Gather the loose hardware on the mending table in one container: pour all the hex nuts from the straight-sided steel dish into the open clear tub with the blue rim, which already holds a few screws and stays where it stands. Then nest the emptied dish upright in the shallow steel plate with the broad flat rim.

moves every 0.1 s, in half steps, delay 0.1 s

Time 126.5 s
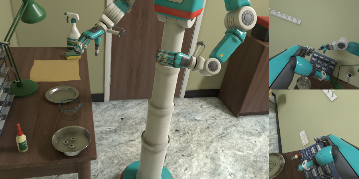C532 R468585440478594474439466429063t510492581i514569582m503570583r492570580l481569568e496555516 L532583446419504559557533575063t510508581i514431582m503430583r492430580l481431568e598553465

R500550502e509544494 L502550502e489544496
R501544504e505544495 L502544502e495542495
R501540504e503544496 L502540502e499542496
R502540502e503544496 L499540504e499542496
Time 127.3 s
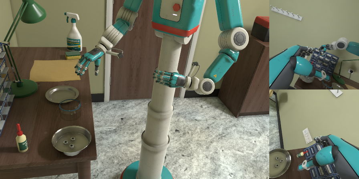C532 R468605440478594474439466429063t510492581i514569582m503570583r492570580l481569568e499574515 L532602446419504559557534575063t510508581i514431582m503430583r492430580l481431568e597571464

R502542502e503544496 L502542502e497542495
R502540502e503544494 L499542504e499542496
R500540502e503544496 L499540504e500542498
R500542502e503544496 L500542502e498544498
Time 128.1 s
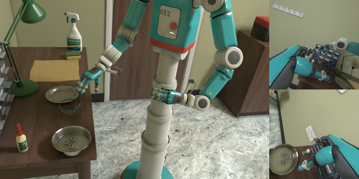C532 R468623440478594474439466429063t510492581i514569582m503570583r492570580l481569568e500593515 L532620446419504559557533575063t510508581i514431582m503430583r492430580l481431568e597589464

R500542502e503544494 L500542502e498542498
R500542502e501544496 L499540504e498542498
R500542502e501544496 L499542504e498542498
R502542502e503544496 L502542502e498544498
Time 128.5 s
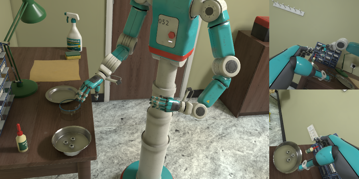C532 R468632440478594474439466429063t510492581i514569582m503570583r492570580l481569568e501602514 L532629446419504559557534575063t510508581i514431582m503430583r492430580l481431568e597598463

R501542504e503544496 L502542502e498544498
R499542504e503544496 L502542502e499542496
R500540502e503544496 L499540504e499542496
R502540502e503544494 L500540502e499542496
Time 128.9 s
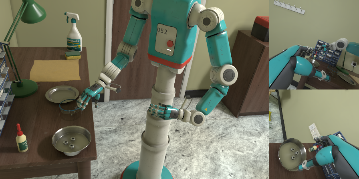C532 R468641440478594474439466429063t510492581i514569582m503570583r492570580l481569568e502611514 L533638446419504559557533575063t510508581i514431582m503430583r492430580l481431568e597607463

R502542502e503544496 L500542502e499542496
R500542502e503544496 L500542502e499544496
R500540502e503544496 L500540502e501542496
R500542502e505544495 L502542502e499542496
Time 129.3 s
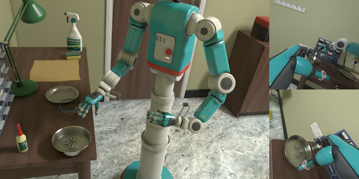C532 R468650440478594474439466429063t510492581i514569582m503570583r492570580l481569568e503621514 L532647446419504559557533575063t510508581i514431582m503430583r492430580l481431568e597616462

R500540502e505544495 L502540502e499542496
R502534502e503544496 L500534502e505540497
R501526504e503542496 L500526502e509534496
R499518504e503530496 L499518504e505524495
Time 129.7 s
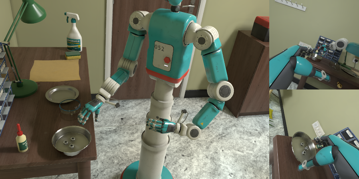C532 R469658440478594474439466429063t510492581i514569582m503570583r492570580l481569568e504630513 L532655446419504559557533575063t510508581i514431582m503430583r492430580l481431568e598624462

R500510502e503514494 L501512504e501512496
L500504502
L500500502
hold
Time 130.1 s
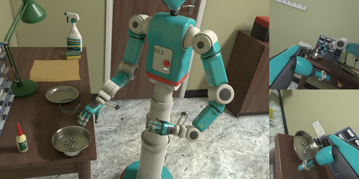C532 R468660440478594474439466429063t510492581i514569582m503570583r492570580l481569568e504634513 L532657446419504559557534575063t510508581i514431582m503430583r492430580l481431568e599627461

hold
R493516507498490502500t500502501i500498501m500498500r500498500l500498501
R484534511497478504500t500512501i500488501m500488500r500488500l500491504
R479546514497470504500m500488500r500488500
R479550512495468503500t500511500i500490500m500488500r500489500l500493503
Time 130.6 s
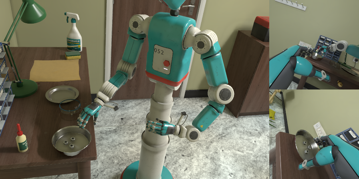C532 R467663441479594472445465425060t510496582i514565583m503566583r492566580l481566569e501634515 L532657446419504559557533575063t510508581i514431582m503430583r492430580l481431568e599627461

R482548507496476501500t500509499i500492499m500490500r500490500l500491501
R487546504498486502500t500504500i500497500m500495500r500495500l500493501
R492538498500494500500t500505500i500496500m500496500r500495500
R496528497t500506500i500498500r500498500l500498500
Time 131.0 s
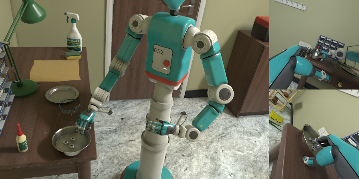C532 R463673442483593466459462417034t510509582i514553583m503552583r492552580l481554572e493632516 L532657446419504559557533575063t510508581i514431582m503430583r492430580l481431568e599627461

R500514498t501516497i500492499m500496499
Rt500506499i500496499
Rt500496500i500501500m500499500
Ri500503500m500501500
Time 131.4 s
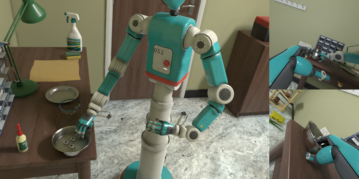C532 R463677441484593466459462417018t510520581i514547582m503549582r492551580l481552572e493631514 L532657446419504559557533575063t510508581i514431582m503430583r492430580l481431568e599627461

hold
Rm500501500
hold
R501498504
hold
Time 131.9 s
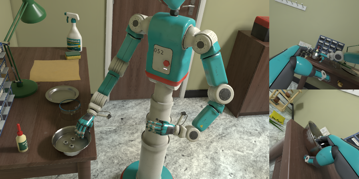C532 R463677441484593466459462417029t510512582i514550582m503550582r492551580l481552572e493631514 L532657446419504559557533575063t510508581i514431582m503430583r492430580l481431568e599627461

R501498504
hold
hold
Rt500505500i500496500m500496500r500495500l500496500
hold
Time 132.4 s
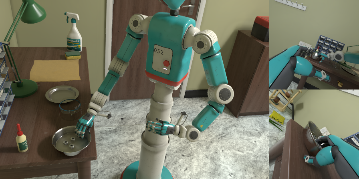C532 R463677441484593466459462417028t510512582i514550582m503550582r492550580l481552572e493631514 L532657446419504559557533575063t510508581i514431582m503430583r492430580l481431568e599627461

Ri500496500m500496500r500495500l500496500
Rt500504500i500496500m500496500r500494500l500495500
Ri500496500m500496500r500494500l500495500
Rt500503500i500496500m500496500r500494500l500495500
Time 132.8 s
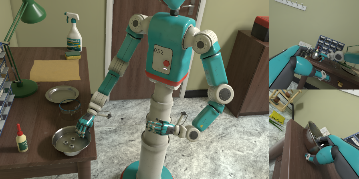C532 R463677441484593466459462417017t510517582i514545582m503545582r492543581l481546572e493631514 L532657446419504559557533575063t510508581i514431582m503430583r492430580l481431568e599627461

Rt500503500i500496500m500495500r500494500l500494500
Rt500504500i500496500m500495500r500494500l501494500
Rt500504500i500496500m500494500r500494500l501494500
Rt500504500i500496500m500494499l500494500
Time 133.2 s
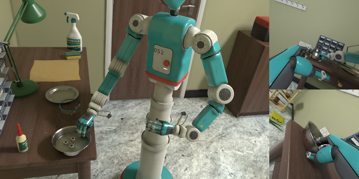C532 R463677441483593466460462417011t510521582i514540582m502543583r492536581l482539573e493631514 L532657446419504559557533575063t510508581i514431582m503430583r492430580l481431568e599627461

Rt500499500i500496500m500493499
Ri500496500m500492499
Ri500495500
Rm501492499
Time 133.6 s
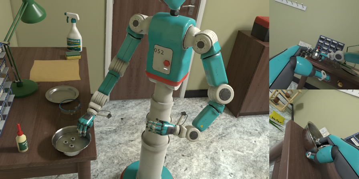C532 R463676441483592466460462417009t510520582i514536583m502541584r492533581l481534573e493631514 L532657446419504559557533575063t510508581i514431582m503430583r492430580l481431568e599627461

Rt500508498i500497498m501495497
Rt502521492i499491495m501491495r500497500l501498500
Rt504530484i499486492m501488494
Rt504529484
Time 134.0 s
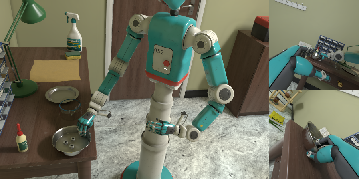C532 R463676441483592466460462417000t510524581i514534582m503534581r492532581l482533573e493631514 L532657446419504559557534575063t510508581i514431582m503430583r492430580l481431568e599627461

Rt503523487i499487493m500496498r501497498l501497499
Rt503524487i499485492m499495498r501496498
Rt503525485i499484491
Rt503526484i498482490m500494497r501495497
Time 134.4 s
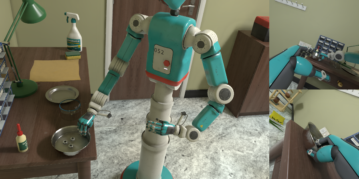C532 R463676441483593466460462417000t511526581i514534583m503532581r492531581l482531572e493631514 L532657446419504559557533575063t510508581i514431582m503430583r492430580l481431568e599627461

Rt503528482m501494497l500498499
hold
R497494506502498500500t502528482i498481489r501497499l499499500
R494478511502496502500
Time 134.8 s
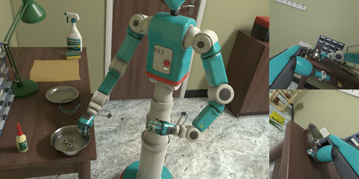C532 R463676441483593466460462417000t512526581i514534583m502532581r492529580l483531572e493631514 L532657446419504559557533575063t510508581i514431582m503430583r492430580l481431568e599627461

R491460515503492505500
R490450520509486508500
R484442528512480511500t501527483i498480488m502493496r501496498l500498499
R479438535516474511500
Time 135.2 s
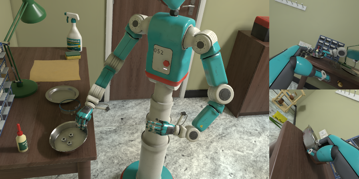C532 R461669444482593469468465412000t513527581i514534583m502532581r492529580l482531573e488629520 L532657446419504559557533575063t510508581i514431582m503430583r492430580l481431568e599627461

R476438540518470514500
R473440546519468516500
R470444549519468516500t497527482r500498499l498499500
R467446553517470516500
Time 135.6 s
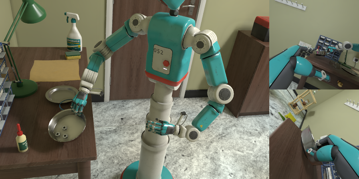C532 R455657453479595478491476403000t514526581i514533583m503531581r492528580l482531572e474618528 L532657446419504559557533575063t510508581i514431582m503430583r492430580l481431568e599627461

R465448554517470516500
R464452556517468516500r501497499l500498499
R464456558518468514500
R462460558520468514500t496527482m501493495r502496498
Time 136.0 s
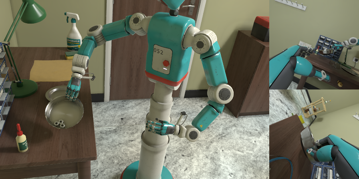C532 R447647465473595486515490402000t514526581i514533583m502531581r491529581l482531572e465603536 L532657446419504559557533575063t510508581i514431582m503430583r492430580l481431568e599627461

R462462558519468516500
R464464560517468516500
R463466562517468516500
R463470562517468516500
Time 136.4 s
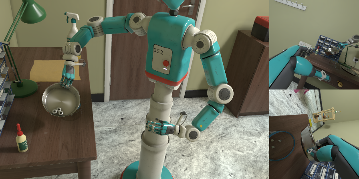C532 R438640477465593492537506407000t513526581i514533583m503531581r492529581l482531572e464594542 L532657446419504559557533575063t510508581i514431582m503430583r492430580l481431568e599627461

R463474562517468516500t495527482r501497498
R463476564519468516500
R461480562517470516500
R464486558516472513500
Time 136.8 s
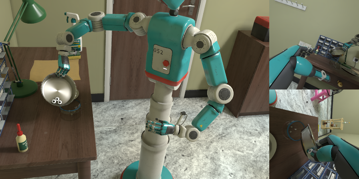C532 R430635490457590496556523420000t512526581i514533583m503532581r492530581l482532572e464589545 L532657446419504559557533575063t510508581i514431582m503430583r492430580l481431568e599627461

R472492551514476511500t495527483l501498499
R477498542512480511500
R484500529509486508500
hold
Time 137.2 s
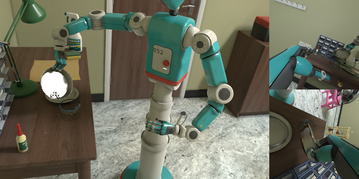C532 R423634500451587497565535433000t512526581i514533583m503532581r492530581l482532572e465587546 L532657446419504559557533575063t510508581i514431582m503430583r492430580l481431568e599627461

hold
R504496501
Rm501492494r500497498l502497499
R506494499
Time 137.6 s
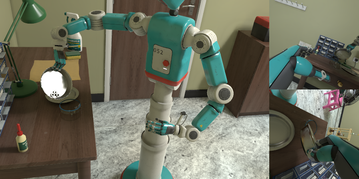C532 R422634501450587497566536434000t512526581i514533583m503532581r492530581l482532572e465587546 L532657446419504559557533575063t510508581i514431582m503430583r492430580l481431568e599627461

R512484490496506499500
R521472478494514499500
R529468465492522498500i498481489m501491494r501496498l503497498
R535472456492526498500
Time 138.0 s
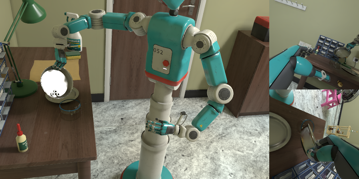C532 R425631498451587499562534429000t511526581i514533583m502532581r491530581l482532573e465586547 L532657446419504559557533575063t510508581i514431582m503430583r492430580l481431568e599627461

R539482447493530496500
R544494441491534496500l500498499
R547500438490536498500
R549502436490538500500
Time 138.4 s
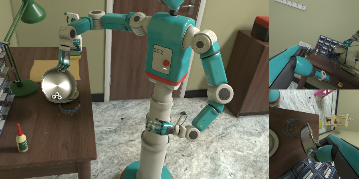C532 R432629487453588505545529415000t511526581i514533583m503532581r491531581l483533572e464587545 L532657446419504559557533575063t510508581i514431582m503430583r492430580l481431568e599627461

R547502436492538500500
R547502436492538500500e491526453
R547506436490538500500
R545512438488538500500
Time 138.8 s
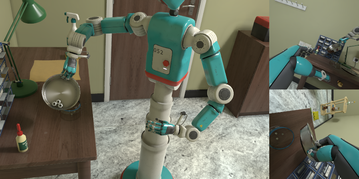C532 R442630473455588513521524405000t511525582i514533583m503532581r491531581l482533572e463592538 L532657446419504559557533575063t510508581i514431582m503430583r492430580l481431568e599627461

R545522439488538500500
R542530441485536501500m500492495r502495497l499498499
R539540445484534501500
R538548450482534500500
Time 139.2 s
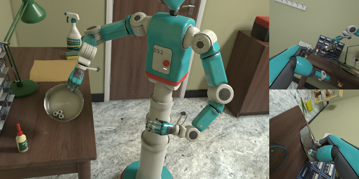C532 R450636460459590516495516401000t511525582i514533583m503532581r492531581l482533572e463600527 L532657446419504559557533575063t510508581i514431582m503430583r492430580l481431568e599627461

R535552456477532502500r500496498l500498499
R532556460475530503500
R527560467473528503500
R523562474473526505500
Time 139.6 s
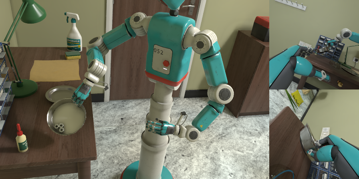C532 R457648451462592511473501404000t511525582i514533583m503532581r491531581l482533572e468610518 L532657446419504559557533575063t510508581i514431582m503430583r492430580l481431568e599627461

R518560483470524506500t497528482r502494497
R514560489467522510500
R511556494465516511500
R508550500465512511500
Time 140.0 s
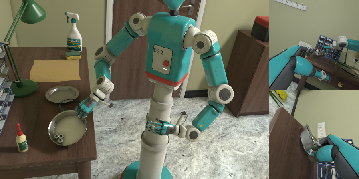C532 R460661447459591498457479412000t511525582i514533583m503532581r490530581l482533572e477620516 L532657446419504559557533575063t510508581i514431582m503430583r492430580l481431568e599627461

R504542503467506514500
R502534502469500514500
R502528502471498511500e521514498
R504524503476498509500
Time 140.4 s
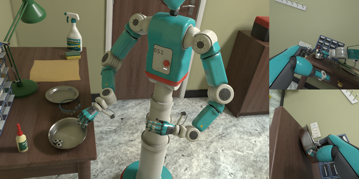C532 R461670446452585480457457421000t511525582i514533583m503532581r491530581l482533572e484627517 L532657446419504559557533575063t510508581i514431582m503430583r492430580l481431568e599627461

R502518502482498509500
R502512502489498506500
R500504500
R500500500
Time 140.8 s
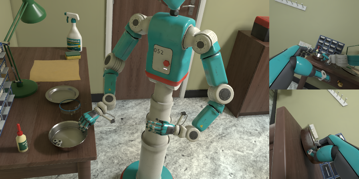C532 R461674446449580470460447425000t511525582i514533583m503532581r491529580l482532572e488629517 L532657446419504559557533575063t510508581i514431582m503430583r492430580l481431568e599627461

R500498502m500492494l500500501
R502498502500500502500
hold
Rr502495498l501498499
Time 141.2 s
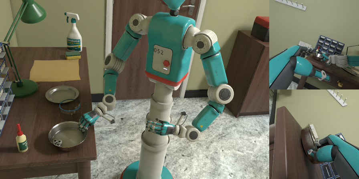C532 R461675446448580470460446426000t511525582i514533583m503531581r491529580l481532573e488629516 L532657446419504559557533575063t510508581i514431582m503430583r492430580l481431568e599627461

R500498502t497516492i499490495m500496497r501497499l500499500
Rt499500500i500499500m500500501r500500499l500501500
Rt500498500i500502500m500502500r500503500
Rt499496500i500504500m500504500r500503499l500504500
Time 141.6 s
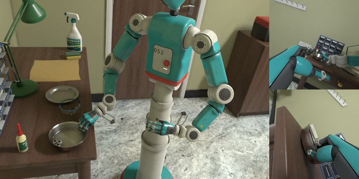C532 R461675446448580470460446426000t512524582i514534583m503532582r491529580l482532573e488629516 L532657446419504559557533575063t510508581i514431582m503430583r492430580l481431568e599627461

Rt498491500i500512499m500512500r499512500l500513500
Rt498486500i500518498m500516502r499517500l499517500
Rt499490500m500513501r500514500l500513500
Rt499496500i500507499r501510500l500507500
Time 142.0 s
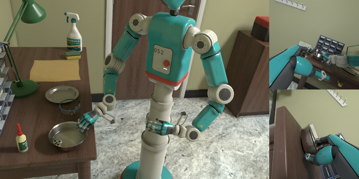C532 R461675446448580470461446426024t510513582i514548583m503545582r490543580l481546573e488629516 L532657446419504559557533575063t510508581i514431582m503430583r492430580l481431568e599627461

Ri500500501m500503500r502505500l501504499
Rt500501500i500498501r501503500
Rt500501500
hold
R500498502501500496500
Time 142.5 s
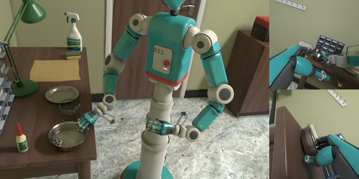C532 R461675446448580470461446426029t510511582i514550583m503550583r492550580l482552572e488629516 L532657446419504559557533575063t510508581i514431582m503430583r492430580l481431568e599627461

R500500502500500488500
R498500502500498480500
R496502501500498471500
R494504499501498465500
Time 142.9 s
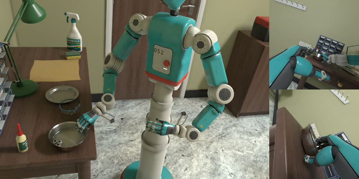C532 R461675446455584470457450425029t510512582i514550583m503550583r491550580l482552572e487628517 L532657446419504559557533575063t510508581i514431582m503430583r492430580l481431568e599627461

R494506499501498465500
R494506499499498473500
R496504499499500485500
R500502502499500494500
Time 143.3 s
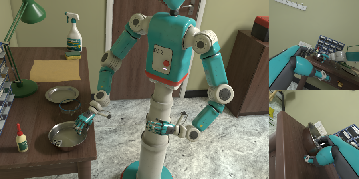C532 R460677445475592469448461425029t510512582i514550583m503550583r491550580l482552572e484626517 L532657446419504559557533575063t510508581i514431582m503430583r492430580l481431568e599627461

R502500502
hold
hold
Rt500505500i500494500m500495500r500495500l500494500
hold
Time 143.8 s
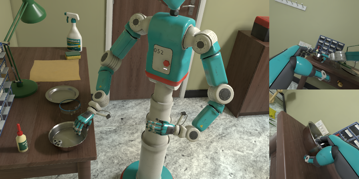C532 R460677445478592469446462425028t510512582i514550583m503550583r491550580l482552572e483626516 L532657446419504559557533575063t510508581i514431582m503430583r492430580l481431568e599627461

Rt500505500i500494500m500495500r500495500l500494500
Rt500505500i500494500m500495500r500495500l500495500
Rt500504500i500494500m500495500r500495500l500495500
Rt500504500i500494500m500495500r500495500l500495500
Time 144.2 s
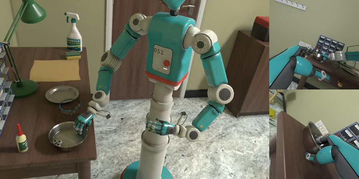C532 R460677445478592469446462425015t510518582i514543583m503544583r491543580l482544572e483626516 L532657446419504559557533575063t510508581i514431582m503430583r492430580l481431568e599627461

Rt500504500i500492499m500494500r500495500l500496500
Ri500492499m500494500r500495500l500496500
Rt500500499i500492499m500493499r500495500l500496500
Rm500492499r500495500l500495500
